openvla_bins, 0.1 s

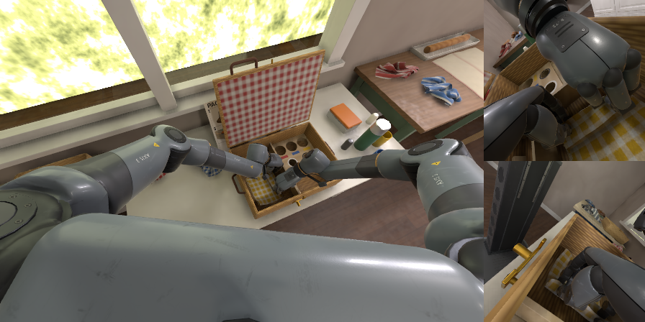R 182 133 826, -4 47 88, -93 31 -21, 0, tips 17 41 122, 24 58 125, 6 56 123, -13 42 58. L 142 50 873, -9 50 86, -92 29 -26, 0, tips 18 -42 122, 24 -58 125, 6 -57 124, -13 -42 58. Base. Head 6 63. Camera 1602, 0 -46 -89

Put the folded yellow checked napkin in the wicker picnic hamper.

128 128 128 128 128 128 30 127 122 130 128 131 129 128 131 129 128 127 130 128 128 128 128 128 128 32 128 134 129 128 125 129 128 125 129 128 129 130 128 128 128 128 128
